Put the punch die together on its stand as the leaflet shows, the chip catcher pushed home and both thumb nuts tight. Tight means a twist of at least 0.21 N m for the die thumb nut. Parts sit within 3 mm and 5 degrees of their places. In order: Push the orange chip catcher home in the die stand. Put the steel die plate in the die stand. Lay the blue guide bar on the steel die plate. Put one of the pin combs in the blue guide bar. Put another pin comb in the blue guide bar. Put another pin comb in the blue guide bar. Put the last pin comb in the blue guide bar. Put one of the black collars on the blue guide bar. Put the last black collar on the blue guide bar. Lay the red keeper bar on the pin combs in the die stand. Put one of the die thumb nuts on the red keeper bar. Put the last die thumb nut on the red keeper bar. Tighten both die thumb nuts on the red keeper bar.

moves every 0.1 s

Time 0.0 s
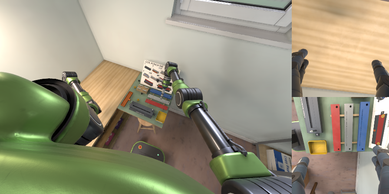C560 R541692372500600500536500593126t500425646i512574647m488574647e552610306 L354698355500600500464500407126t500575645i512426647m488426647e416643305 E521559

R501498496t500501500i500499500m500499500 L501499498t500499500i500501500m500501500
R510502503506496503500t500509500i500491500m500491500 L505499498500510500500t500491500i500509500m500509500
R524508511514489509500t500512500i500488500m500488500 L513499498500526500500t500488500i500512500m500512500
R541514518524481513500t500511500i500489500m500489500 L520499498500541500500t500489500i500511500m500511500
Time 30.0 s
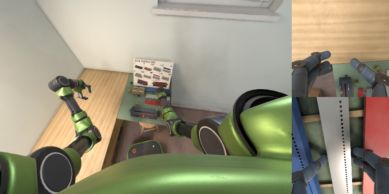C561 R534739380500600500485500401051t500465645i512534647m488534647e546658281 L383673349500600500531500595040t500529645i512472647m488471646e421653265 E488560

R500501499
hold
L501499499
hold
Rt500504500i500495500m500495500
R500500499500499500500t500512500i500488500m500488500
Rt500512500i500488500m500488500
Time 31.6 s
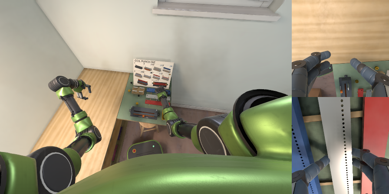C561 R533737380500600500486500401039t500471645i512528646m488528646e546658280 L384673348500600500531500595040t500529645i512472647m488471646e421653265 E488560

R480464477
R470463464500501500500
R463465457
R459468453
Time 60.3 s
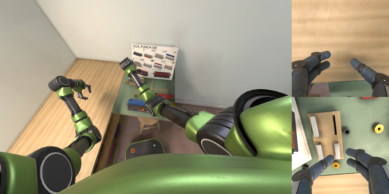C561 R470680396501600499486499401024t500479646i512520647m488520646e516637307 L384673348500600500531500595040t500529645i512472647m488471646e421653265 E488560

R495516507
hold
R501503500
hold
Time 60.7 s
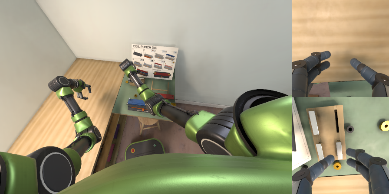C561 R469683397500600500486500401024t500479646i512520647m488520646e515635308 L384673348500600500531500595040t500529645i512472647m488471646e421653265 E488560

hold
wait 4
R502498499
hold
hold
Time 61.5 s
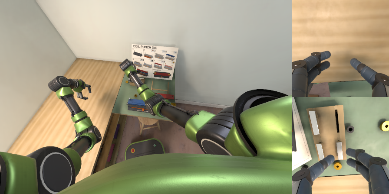C561 R469683397500600500486500401024t500479646i512520647m488520646e515636308 L384673348500600500531500595040t500529645i512472647m488471646e421653265 E488560

hold
R502507500
R502515501500499501500
R502520501
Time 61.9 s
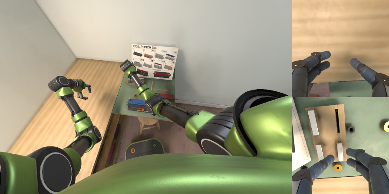C561 R469686398500600500486500401024t500479646i512520647m488520646e515636308 L384673348500600500531500595040t500529645i512472647m488471646e421653265 E488560

R501520500
R501516499
R501513499
hold
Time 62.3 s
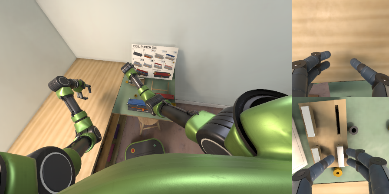C561 R469691398500600500487500401024t500479646i512520647m488520646e515636308 L384673348500600500531500595040t500529645i512472647m488471646e421653265 E488560

hold
R501501499
hold
hold
hold
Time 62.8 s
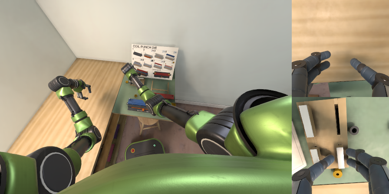C561 R469692398500600500487500401024t500479646i512520647m488520646e515636308 L384673348500600500531500595040t500529645i512472647m488471646e421653265 E488560

Rt500505500i500494499m500496500
R501498499m500495500
Rt500506500i500494500
Rt500506500i500495500m500495500
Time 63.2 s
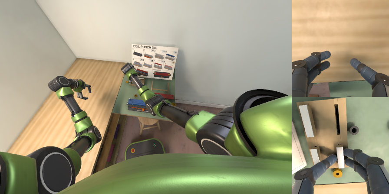C561 R469692398500600500487500401013t500484646i512515647m488515646e515636308 L384673348500600500531500595040t500529645i512472647m488471646e421653265 E488560

Rt500506500i500495500m500495500
Rt500503500i500499500m500495500
Rt500502499i500498499m500499500
Rt500506497i500495498m500497498
R501497499t500509496i500492497m500495497
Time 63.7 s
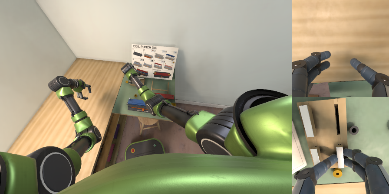C561 R469692398500600500487500401010t500486646i512513647m488513647e515636308 L384673348500600500531500595040t500529645i512472647m488471646e421653265 E488560

R501493499t500511496i500491497m500493497
R501486499t500510496m500492497
R501481499
R501478499
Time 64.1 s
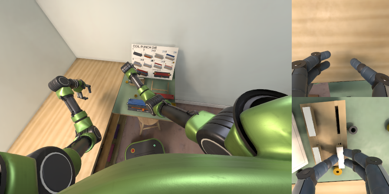C561 R469689397500600500487500401008t500488645i512513647m488513646e515636308 L384673348500600500531500595040t500529645i512472647m488471646e421653265 E488560

R502478497
R508482487
R515487473
R524490456499500500500
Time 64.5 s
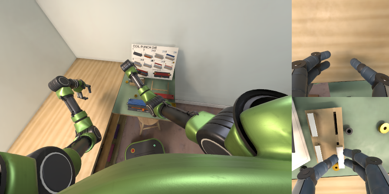C561 R471683394499600500487500401008t500488645i512513647m488513646e517639305 L384673348500600500531500595040t500529645i512472647m488471646e421653265 E488560

R530490444
R534490437498500500500
R536490434
R536490433497501500500
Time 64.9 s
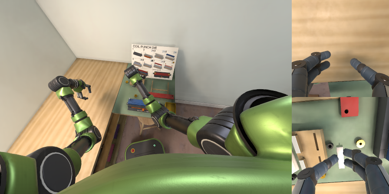C561 R480680377499600499487499401008t500488645i512513647m488513646e525650291 L384673348500600500531500595040t500529645i512472647m488471646e421653266 E488560

R536490432
R536490432
R536491432498500500500
R536491432
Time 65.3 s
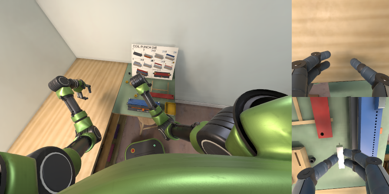C560 R491677355499600498486498401008t500488645i512513647m488513646e535658276 L384673349500600500531500595040t500529645i512472647m488471646e421653266 E488560

R535491435497500500500
R529496445
R522501459
R513503475
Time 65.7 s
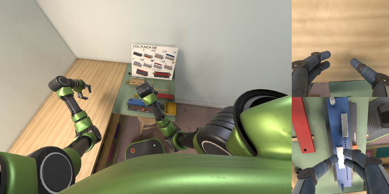C560 R500675338498600496486496401008t500488645i512513647m488513646e545662263 L384672349500600500531500595040t500529645i512472647m488471646e421653266 E488560

hold
hold
hold
hold
Ri500490496
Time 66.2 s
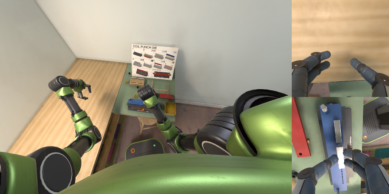C560 R502676334499600495486495401008t500488645i512513647m488513646e547662260 L384673349500600500531500595040t500529645i512472647m488471646e421653266 E488560

hold
R501500499
hold
hold
R500500500500501498500
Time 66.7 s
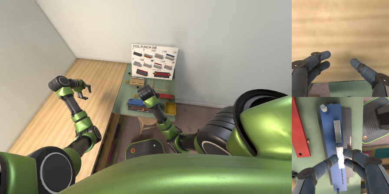C560 R502676334499600495486495401008t500488645i512513647m488513646e547662260 L384673349500600500531500595040t500529645i512472647m488471646e421653266 E488560

R500501500500502496500
R499504500
R500507499
R501507499
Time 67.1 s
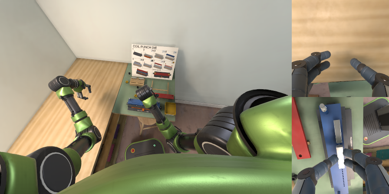C560 R502678335502600495484496401008t500488645i512513647m488513646e546662261 L384673349500600500531500595040t500529645i512472647m488471646e421653266 E488560

hold
R501501499
hold
hold
R501504499
